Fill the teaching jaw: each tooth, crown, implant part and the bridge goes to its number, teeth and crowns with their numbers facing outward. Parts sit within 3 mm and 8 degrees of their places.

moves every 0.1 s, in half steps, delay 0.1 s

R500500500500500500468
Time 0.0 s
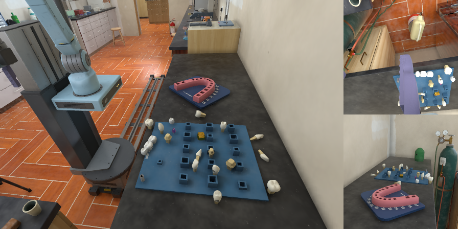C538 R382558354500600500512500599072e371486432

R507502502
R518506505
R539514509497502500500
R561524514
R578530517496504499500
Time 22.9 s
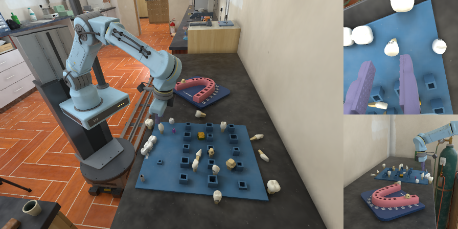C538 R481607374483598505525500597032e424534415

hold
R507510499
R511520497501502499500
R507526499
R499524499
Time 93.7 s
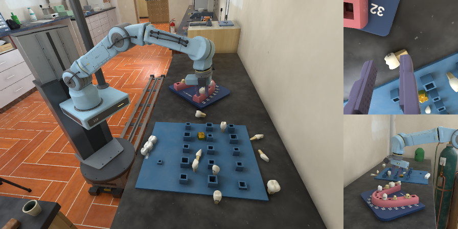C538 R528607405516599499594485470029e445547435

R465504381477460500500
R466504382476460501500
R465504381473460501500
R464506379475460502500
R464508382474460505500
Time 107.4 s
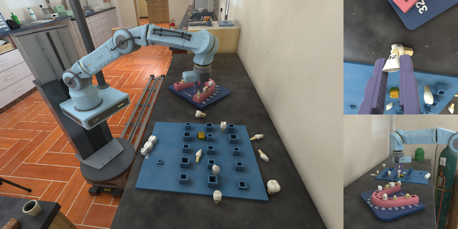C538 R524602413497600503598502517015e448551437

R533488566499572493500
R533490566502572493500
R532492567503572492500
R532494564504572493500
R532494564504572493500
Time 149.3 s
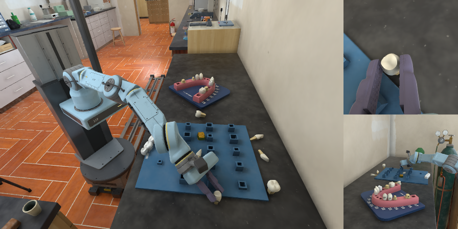C538 R519618299559549436427499432022e440588397

R501486501
R501474504501498501500
R503466511
R505460531503494503500
R512460555504488507500
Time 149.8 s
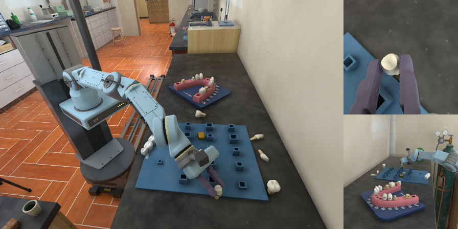C538 R519612301559550437428499431022e440585398

R516466579506482509500
R520480598508476511500
R524486613507472513500e510420568
R524492619505472511500e509430567
R524494622507470510500
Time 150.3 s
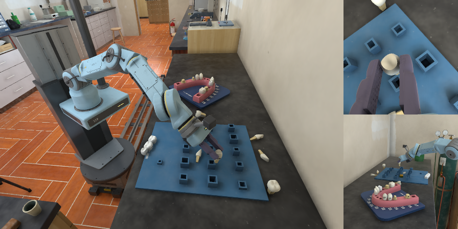C538 R525605326566558453444496417022e444563413

R522492621508468509500
R522492621507468507500
R522492621504470504500
R521492625504470501500
R519492623504468501500
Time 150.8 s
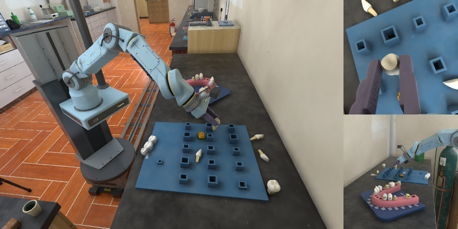C538 R531602360573564476471498404022e442546428

R518492619504468501500
R518490622504470499500
R517490620504470496500
R518492622503468494500
R515492619503470492500
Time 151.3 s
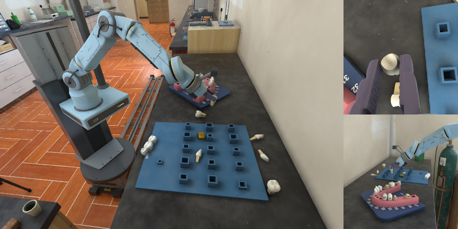C538 R536600393577563500499501400022e437536437

R515490625503470492500e491480528
R514490623502470490500e495486527
R515492622502470487500e495490521
R512494616503472486500
R510496602502474487500
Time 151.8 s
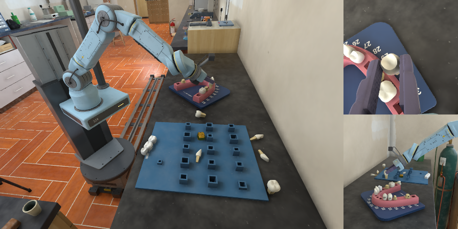C538 R540598427580555524528501404022e434531444

R506500572502482490500
R504502544502490493500
R501502521
R501502507500498500500
hold
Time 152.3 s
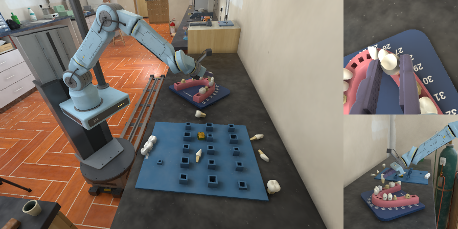C538 R541598442580549534539500408022e434530446

hold
R499514499
R499530499
R500538500501502501500
R500532500
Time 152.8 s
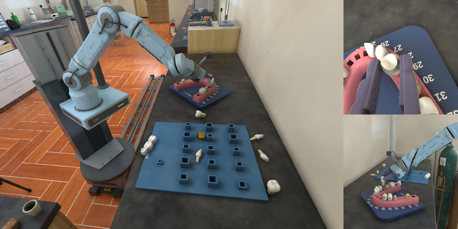C538 R541602442580549534539500408022e436532445

R499526499500500500500
R500520497
R500516500
R500518500
R500520500
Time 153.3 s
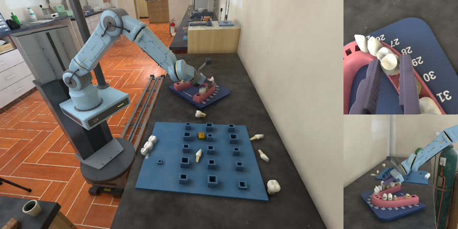C538 R541608442580550534539500408022e438535444

R500520500
R500514500
R500510500
hold
hold
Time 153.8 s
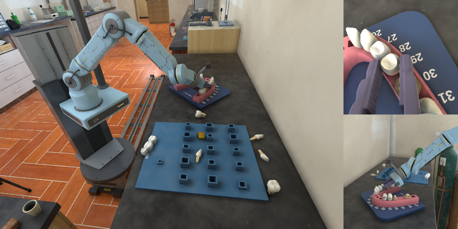C538 R541612442580549534539500408022e440537444

hold
R500500500500500500510
R500500500500500500506
hold
hold
R500498500
